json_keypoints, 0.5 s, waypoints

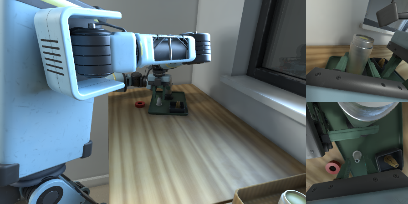R 508 -111 50, 1 0 -100, 41 -91 0, 39. L 615 -107 79, 30 -95 -11, -95 -30 0, 47. Base. Camera -222 -613 421, 73 54 -41, 59 -80 -1
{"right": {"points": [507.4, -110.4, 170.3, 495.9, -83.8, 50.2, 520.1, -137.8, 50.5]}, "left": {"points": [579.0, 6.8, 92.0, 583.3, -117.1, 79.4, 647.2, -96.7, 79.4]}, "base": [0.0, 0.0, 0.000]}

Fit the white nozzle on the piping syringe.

{"right": {"points": [507.6, -110.4, 139.0, 501.4, -96.1, 18.9, 514.6, -125.7, 19.1]}, "left": {"points": [579.1, 6.5, 91.9, 588.0, -115.9, 78.7, 642.6, -98.5, 78.6]}, "base": [-0.3, -0.1, 0.000]}
